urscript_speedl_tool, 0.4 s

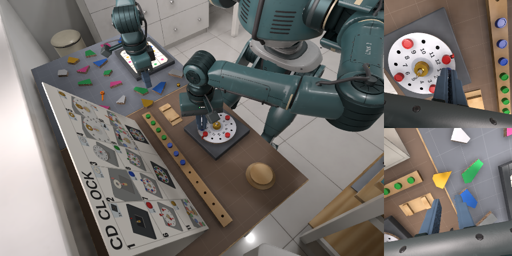R -182 477 546, 0 100 1, -42 -1 91, 25. L -3 517 384, -1 100 -1, -100 -1 -9, 3. Base. Camera 1332, -5 81 58, 100 6 0

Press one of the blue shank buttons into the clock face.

speedl(in_tool([0.000, 0.000, 0.000, 0.00, 0.00, 0.00]), a=5) # right
rq_move(197) # right
speedl(in_tool([0.000, 0.000, 0.027, 0.00, 0.00, 0.00]), a=5) # left
rq_move(239) # left
set_base([0.000, 0.000, 0.000])
